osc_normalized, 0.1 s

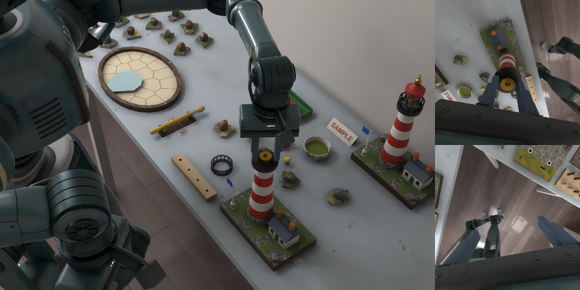R 347 -333 1176, 0 0 -100, 0 -100 0, 110. L 481 108 1028, -1 0 -100, -96 -28 1, 33. Base. Camera 583 -626 1850, -18 66 -73, 97 26 -1

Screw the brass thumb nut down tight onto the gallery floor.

[0.000, 0.000, 0.000, 0.000, 0.000, 0.000, -1.00, 0.000, 0.000, 0.000, -0.003, 0.002, 0.325, 0.39, 0.000, 0.000, 0.000]
